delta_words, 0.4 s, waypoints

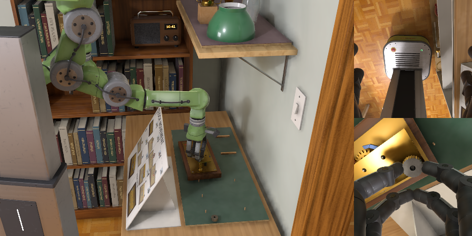R 75 875 1235, 0 100 0, -38 0 -92, 19, tips 18 -17 147, 18 17 147, -18 6 142, -18 -6 142. L -399 726 1521, 0 100 0, 99 0 -11, 126, tips 18 74 147, 18 -74 147, -18 -74 147, -18 74 147. Base. Camera 983, 0 50 87, 100 0 0

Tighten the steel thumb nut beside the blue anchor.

R right 13 away 9 cw 52 close 15t501515494i500480492m500493497r500507497 L up 1 tipaway 0 B500500500
